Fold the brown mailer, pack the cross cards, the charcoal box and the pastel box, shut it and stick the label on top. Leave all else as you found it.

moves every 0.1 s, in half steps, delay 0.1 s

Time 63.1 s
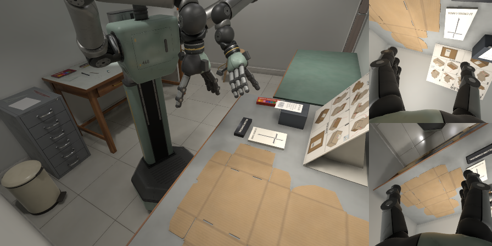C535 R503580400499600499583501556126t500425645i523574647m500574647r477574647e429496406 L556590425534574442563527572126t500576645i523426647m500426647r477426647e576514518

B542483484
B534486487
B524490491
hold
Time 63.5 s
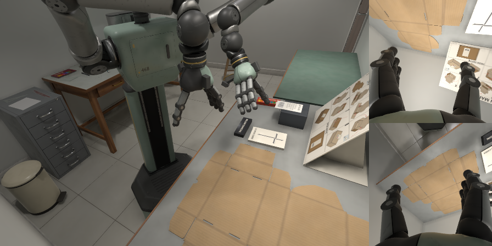C535 R502581377499600500585501552126t500425645i523574647m500574647r477574647e427496388 L556591400532575441566527570126t500576645i523426647m500426647r477426647e580514494

L497496508
hold
hold
hold
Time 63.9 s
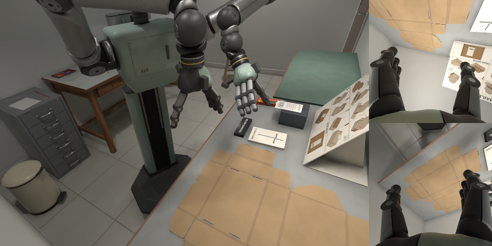C535 R501580376499600500586501552126t500425645i523574647m500574647r477574647e427495386 L555590398531574441567527569126t500576645i523426647m500426647r477426647e580514491

hold
hold
hold
hold
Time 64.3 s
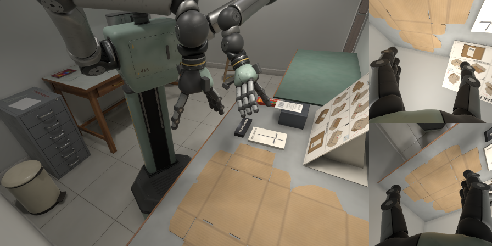C535 R501581375499600500586501552126t500425645i523574647m500574647r477574647e427496386 L555591397531574441567527569126t500576645i523426647m500426647r477426647e580514490

hold
R508522465497492490500t500501500i500499500m500499500r500499500 L505518489t500499500i500502500m500502500r500502500
R516544427494484479500t500505500i500495500m500495500r500495500 L511540477t500495500i500505500m500505500r500505500
R518554411493482475500t500508500i500492500m500492500r500492500 L514548469t500492500i500508500m500508500r500508500
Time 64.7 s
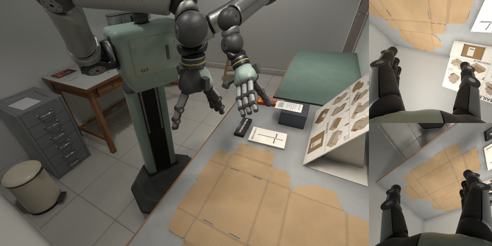C535 R502582373502600499584499554126t500425645i523573647m500573647r477573647e426497384 L556592397531574441567527569126t500575645i523427647m500427647r477427647e581515489

R520552414491480475500t500510500i500490500m500490500r500490500 L513546471t500490500i500509500m500509500r500509500
R519548418491480475500t500510500i500490500m500490500r500490500e474542463 L511544475t500490500i500510500m500510500r500510500
R519548418491480473500t500508500i500490500m500490500r500490500e474546465 L513544477t500491500i500510500m500510500r500510500
R520550416491482473500t500507499i500490499m500490499r500490499e476552465 L513544475t500493500i500511500m500511500r500511500
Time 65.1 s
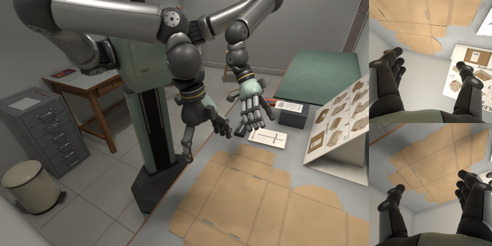C535 R507594354520598495574488566108t500435646i523562647m500562647r477562647e421506375 L559603390531575441567527569109t500565645i523438647m500438647r477438647e582522484

R520554414491482473500t500506499i500489499m500489499r500489499 L513546473t500494500i500511500m500511500r500511500
R520552412491480473500t500506500i500496500m500496500r500496500 L513544473t500494500i500504500m500504500r500504500e502524480
R520552414491480475500t500507499i500496500m500496500r500496500 L513544473t500493500i500504500m500504500r500504500
R520550414491480473500t500506500i500499500m500499500r500499500e493578469 L513544473t500492499i500503500m500503500r500503500
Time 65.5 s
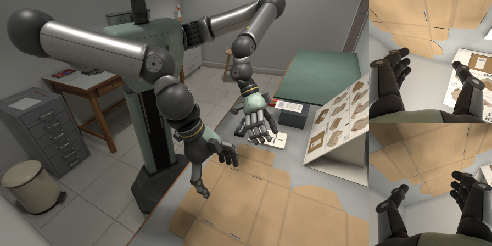C535 R512605335538592494561479576090t500443645i523550646m500550646r477550646e416518368 L563613384532574441567527570090t500557646i523449647m500449647r477449647e583528480

R520552416491480473500t500503500i500494500m500494500r500494500e499586472 L515546476t500497500i500504500m500504500r500504500
R520554414491482475500t500499500i500498500m500498500r500498500 L515546478t500502500i500501500m500501500r500501500
R522554416491482475500t500501500 L512546481t500500499i500501500m500501500r500501500
R521556424491482475500t500503500i500499500m500499500r500499500 L512544487t500498500
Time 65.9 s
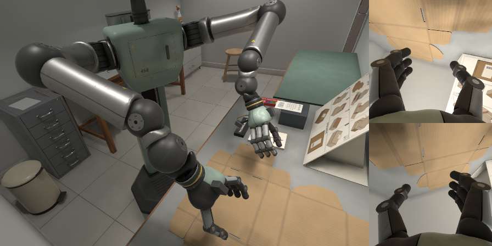C535 R518618314557582497543474587083t500447645i523547646m500547646r477547646e418538362 L566624378532574441567526570083t500553646i523452647m500452647r477452647e583536475

R520564432493484477500t500513500i500494500m500494500r500494500 L511542491498500500500t500487500i500506500m500506500r500506500
R519570456t500503500i500501500m500501500r500501500 L509542495t500498500i500500499m500500499r500500499e499524488
R517574478497498494500i500502500m500502500r500502500 L508542497t500499500i500499500m500499500r500499500e498522486
R513546495 L506524499
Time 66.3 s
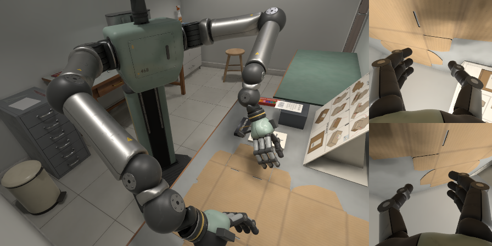C535 R522631302566575500531472591073t500453645i523544646m500544646r477544646e426552363 L568633376532574441567527569074t500547645i523455647m500455647r477455647e583540473

hold
hold
R496496504
hold
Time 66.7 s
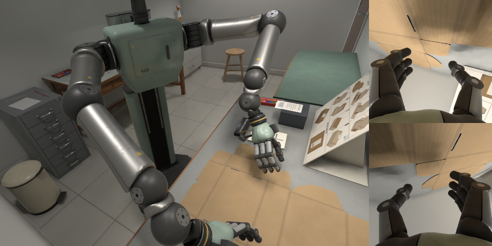C535 R524636301568574499531473591078t500451645i523547646m500547646r477547646e429558364 L569636375532574441567527569079t500549645i523452647m500452647r477452647e583542472

hold
L500500500
hold
hold
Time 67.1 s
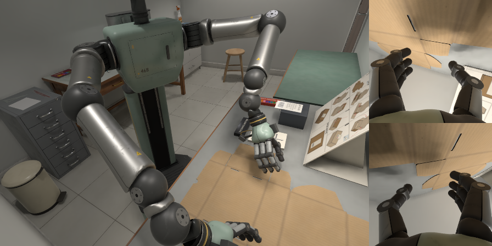C535 R524637301567574499531473591078t500451645i523547646m500547646r477547646e429558364 L569637375532574441567527569079t500549645i523452647m500452647r477452647e583542472

hold
R497518508 L499518506
R497538512 L499538510e504534502
R497542512 L497542510e505546507
R497532508 L497532508
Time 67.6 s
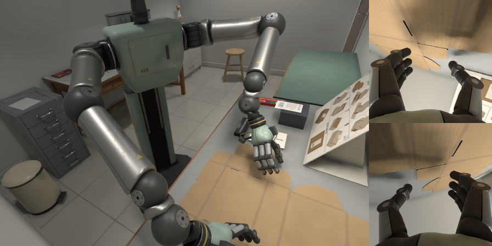C535 R524641302567574499531473591079t500451645i523547646m500547646r477547646e429560364 L569641376532574441567527569079t500549645i523452647m500452647r477452647e583545473

R496516504 L498516504
R496506504 L496512504
hold
R498506504502500502500 Lt500502500
